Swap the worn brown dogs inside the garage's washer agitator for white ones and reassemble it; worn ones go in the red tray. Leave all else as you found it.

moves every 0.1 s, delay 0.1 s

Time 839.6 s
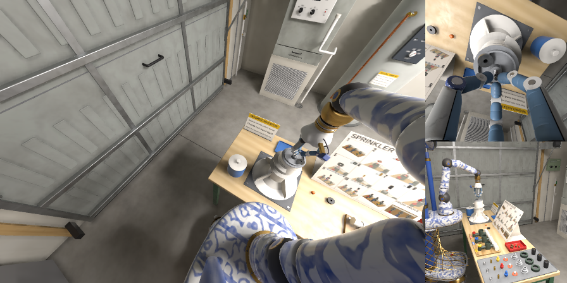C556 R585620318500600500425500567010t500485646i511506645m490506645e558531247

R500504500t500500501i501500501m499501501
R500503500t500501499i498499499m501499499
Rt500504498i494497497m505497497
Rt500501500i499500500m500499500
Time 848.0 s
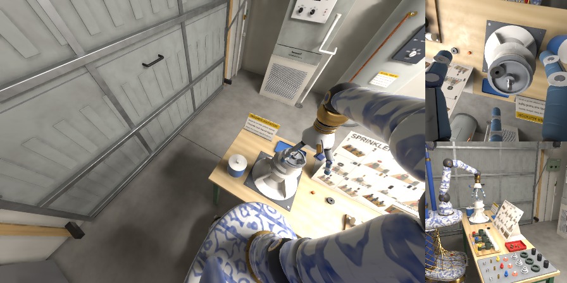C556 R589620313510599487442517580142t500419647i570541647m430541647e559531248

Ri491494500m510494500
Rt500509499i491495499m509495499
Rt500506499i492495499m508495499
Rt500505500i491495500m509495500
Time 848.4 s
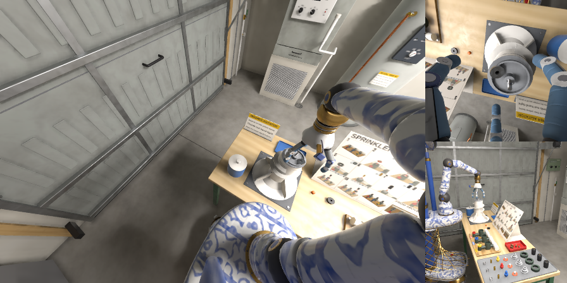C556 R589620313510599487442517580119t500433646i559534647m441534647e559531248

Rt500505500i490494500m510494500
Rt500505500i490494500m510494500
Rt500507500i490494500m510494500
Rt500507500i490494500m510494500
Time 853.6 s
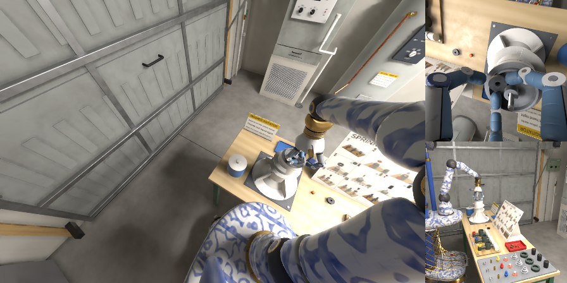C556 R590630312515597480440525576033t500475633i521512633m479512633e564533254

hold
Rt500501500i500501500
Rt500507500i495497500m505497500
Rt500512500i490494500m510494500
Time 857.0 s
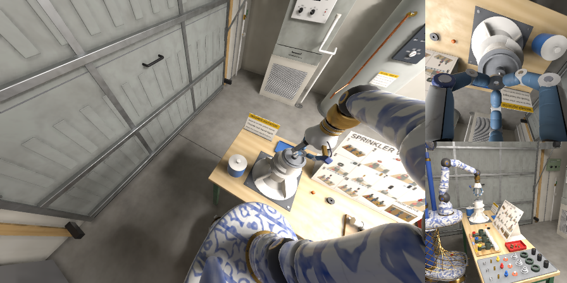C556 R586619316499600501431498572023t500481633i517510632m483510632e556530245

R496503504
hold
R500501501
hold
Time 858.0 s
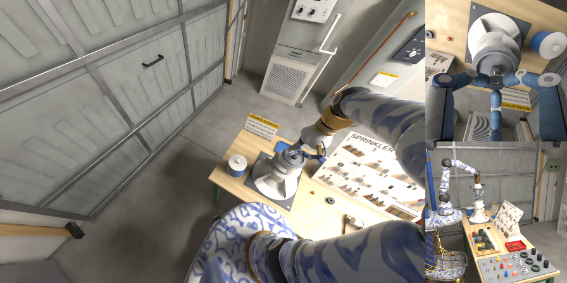C556 R585621318498600503431497572023t500481633i517510632m483510632e557531246

R500505500
R500505500
R500505500
R500505500
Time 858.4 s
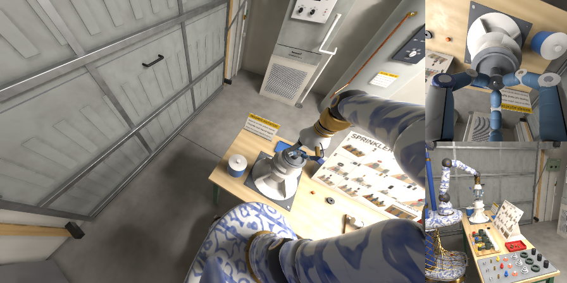C556 R585624318498600503431497572023t500481633i517510632m483510632e558531247

R500505500
R500505500
R500505500
R500505500
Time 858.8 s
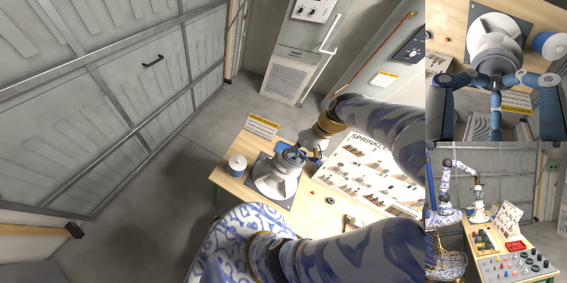C556 R585625318499600503431497572023t500481633i517510632m483510632e559531247

R500505500
R500503500
R500501500
hold
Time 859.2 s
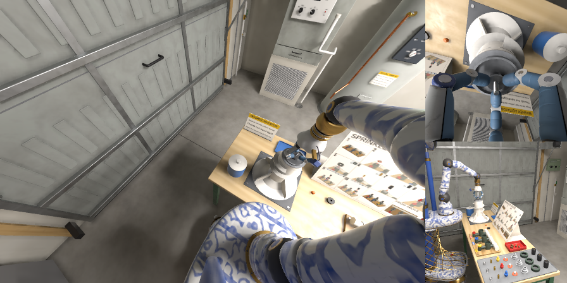C556 R585627318498600503431497572023t500481633i517510632m483510632e559531248

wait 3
Rt500503498i495498498
hold
Ri496498498
Rt500501499i499499499m502499499
Rt500499500i501500500m499500500
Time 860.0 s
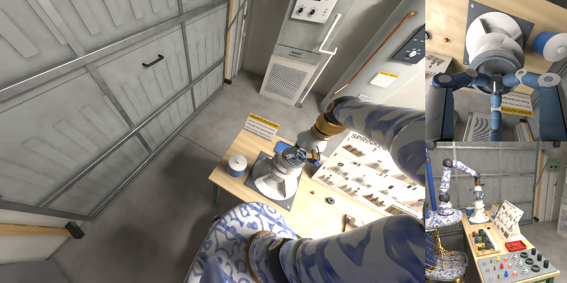C556 R585627318498600503431497572023t500481633i517510632m483510632e559531248

Rt500498500i501501500m499501500
Rt500498500i502501500m498501500
Rt500494500i505503500m495503500
Rt500494500i505503500m495503500
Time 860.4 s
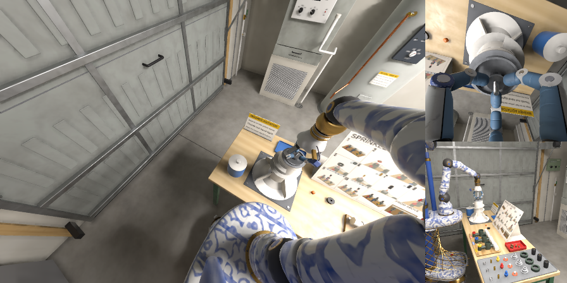C556 R585627318498600503431497572026t500479633i518511632m482511632e559531248

hold
hold
Rt500499500
R500498500t500499500i501501500m499501500
R500489500t500499500i501501500m499501500
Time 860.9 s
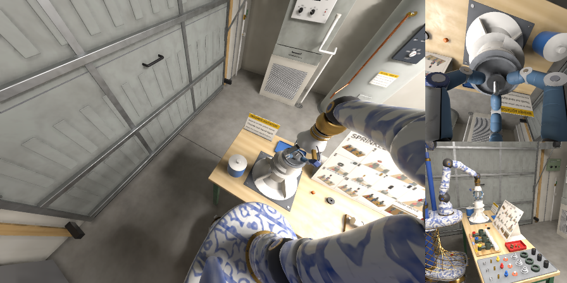C556 R585627318498600503431497572037t500473633i523513632m477513632e559531248

R500479500499500499500t500499500
R500473500498500499500i501500500
R500474500498500499500
R500483500
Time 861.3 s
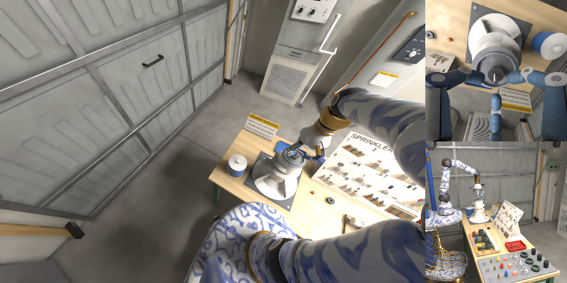C556 R585619318500600501431499572039t500472632i524514632m476514633e557530246

hold
R500499500
hold
hold
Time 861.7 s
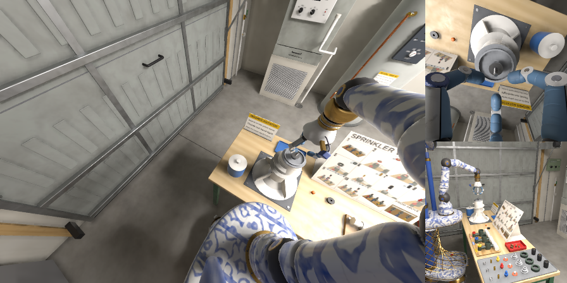C556 R585616318500600501431499572039t500472632i524514632m476514633e556530245

Rt500495505i505503505m495503505
Rt500481512i518511513m481510513
Rt500460515i535520515m465520515
Rt500455510i541524509m459523509
Rt500465503i531518502m469518502
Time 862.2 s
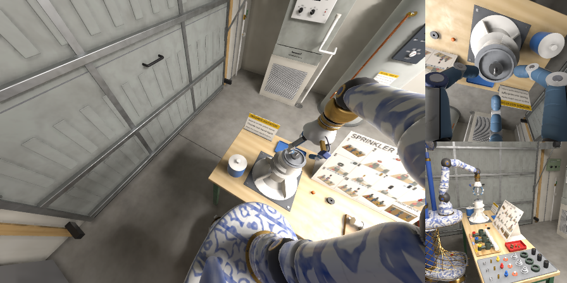C556 R585616318500600501431499572076t500454644i540523645m460523645e556530245

Rt500481498
hold
hold
R508494493499498500500t500503500i498499500m502499500
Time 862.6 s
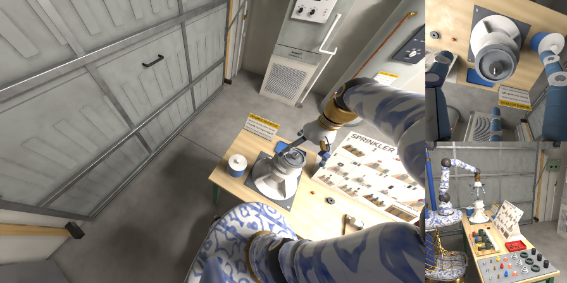C556 R585616318500600501431499572142t500419647i571541647m429541647e556530245

R517489485499497500500t500511500i493496500m507496500
R528490475500495500500t500513500i490494500m510494500
R537497470500494500500t500510499i491495499m509495499
R540510470500493500500t500507499i491495499m509495499
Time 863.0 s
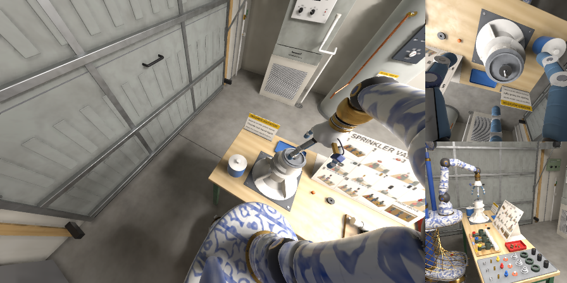C556 R593613311500600500427499568127t500430647i563536647m437536647e554530242

R541523474500493500500t500505500i491495500m509495500
R538534477499493499500t500505500i490494500m510494500
R536539481499494499500t500505500i489494500m511494500
R534541484500494499500t500506500i490494500m510494500
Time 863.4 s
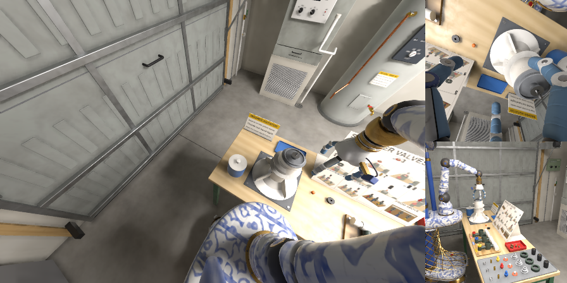C556 R608621301499600500421499561109t500436647i553531647m446531647e559530243

R533543485500493499500t500507500i490494500m510494500
R533545486500493499500t500508500i490494500m511494500
R532545488500493499500t500508500i490494500m510494500
R532545489500493499500t500509500i490494500m510494500
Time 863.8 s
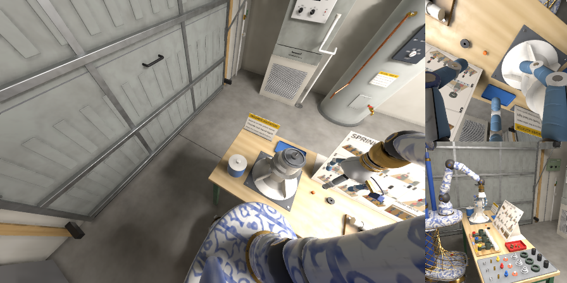C556 R623641294499600500415499553082t500445646i540523647m460523647e577535248

R532545490500494499500t500509500i490494500m510494500
R532546491501494499500t500511500i490494500m510494500
R532546492501493499500t500512500i495497500m505498500
R531546493500493499500t500512500i496498500m504498500
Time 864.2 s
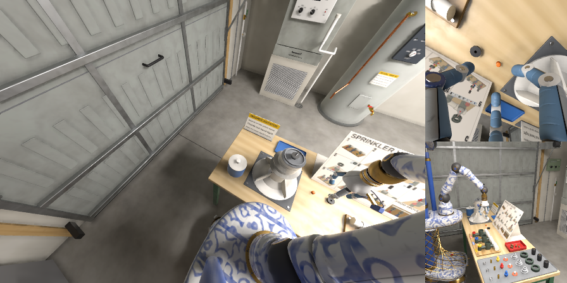C556 R637660290499600500410499544057t500457647i529517647m471516647e594544251

R529546494500494499500t500511500i498499500
R522542496500495499500t500502500i494497499m506496499
R513534498501496499500t500501500i499499500m501499500
R506520501501497499500t500501500i499499500m501499500
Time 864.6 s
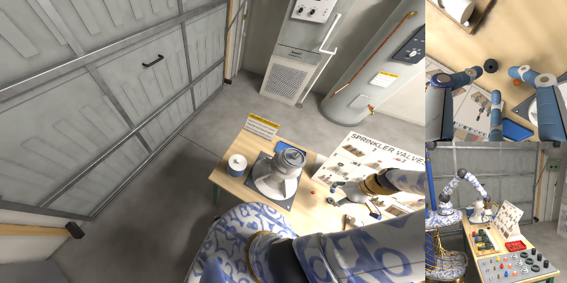C556 R647676288499600500407499537045t500468647i526515647m474515647e605553254

R502507501t500506499i496498499m504498499
Rt500502500i501501500m499501500
Rt500502500
R500501500
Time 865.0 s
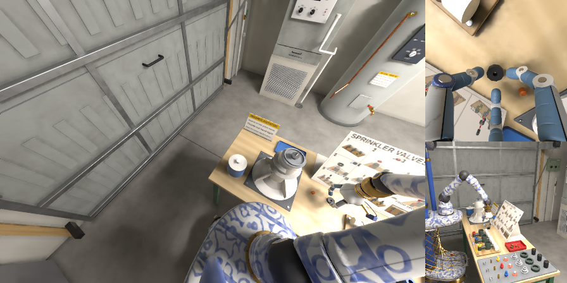C556 R648681288500600500406500535040t500470646i523514646m477514646e608556254

R501507501
R501513502
R501515501
R500513500
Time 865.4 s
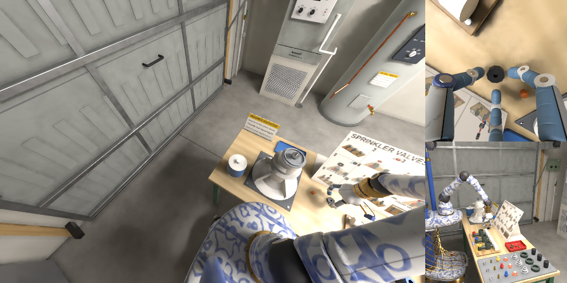C556 R649684288500600500406500535043t500470646i525515646m475515646e610559256

R500507500
hold
hold
Rt500502500i498499500m502499500
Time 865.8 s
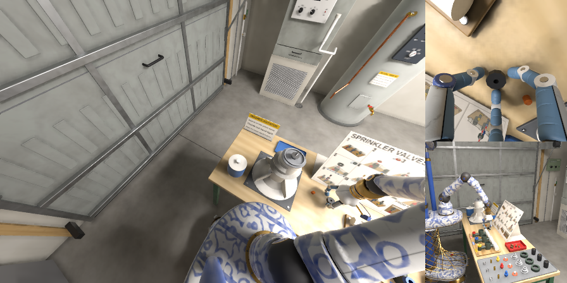C556 R649687288500600500406500535043t500470646i525515646m475515646e611560256

Rt500508500i493496500m507496500
Rt500511500i490494500m510494500
Rt500512500i490494500m510494500
Rt500502499i497498499m503498499
Rt500503497i494496496m506497496
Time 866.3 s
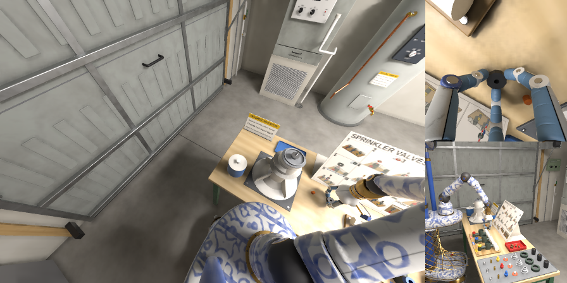C556 R649687288500600500406500535028t500479648i520511648m481511648e611560256

hold
Rt500504498
Ri494498498
Rm505498498
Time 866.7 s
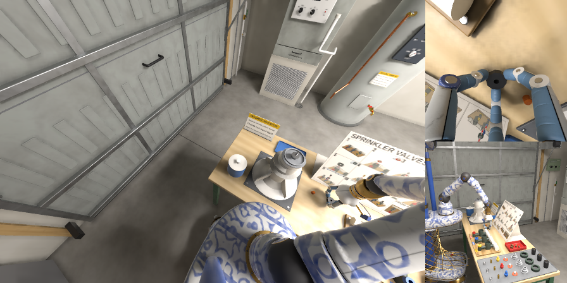C556 R649687288500600500406500535028t500478646i520511646m481511646e611560256

hold
R500498500
R500488500500498500500
R498476501500495500500
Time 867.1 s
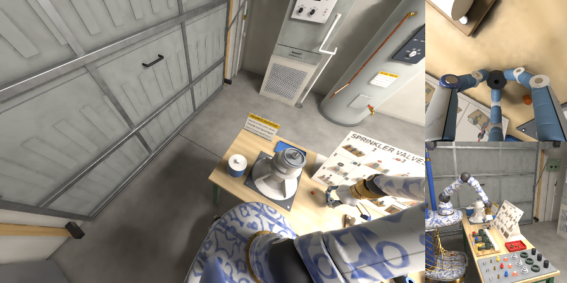C556 R649686288500600500406500535028t500478646i520511646m481511646e610559256

R490462504499491500500
R482454508499486500500
R476452512500484500500
R472453513500483500500i494496497m505497498
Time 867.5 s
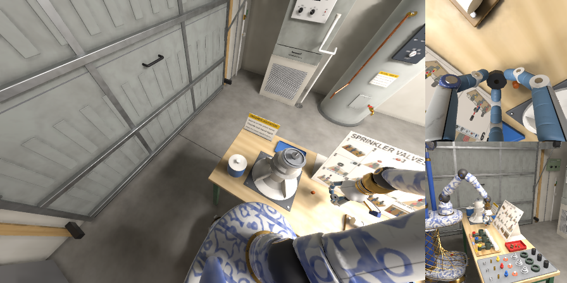C556 R645673290500600500403500523028t500478646i520511646m481511646e603551253

R470453514500483501500
R470453515500483501500
R471453514500483501500
R471452514500482501500
